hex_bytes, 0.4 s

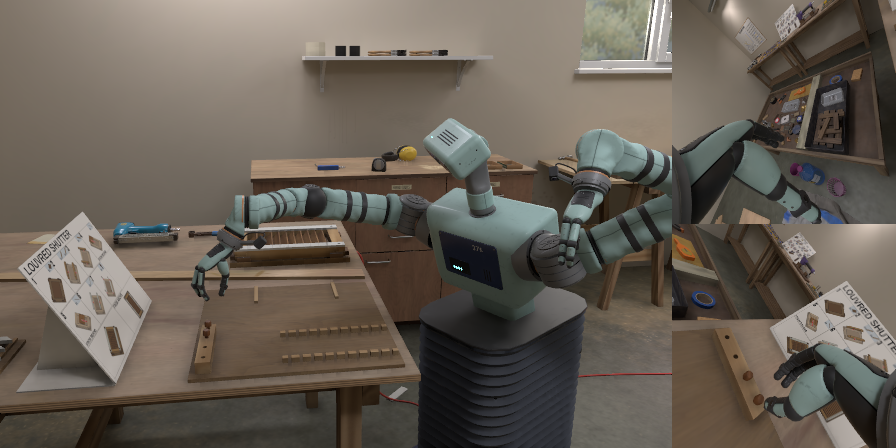R -282 513 1210, 1 100 1, -87 1 -49, 23, tips 13 21 105, 20 57 106, 5 57 105. L 426 339 983, 0 100 0, 53 0 84, 81, tips 13 10 103, 18 -89 104, 3 -90 105. Base. Camera 1441, 0 28 96, 100 0 0

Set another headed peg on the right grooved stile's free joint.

9619539F28057F8772B5E8008008008008008008008008007FC7FC803800800800000800800800800800800800800800800800800
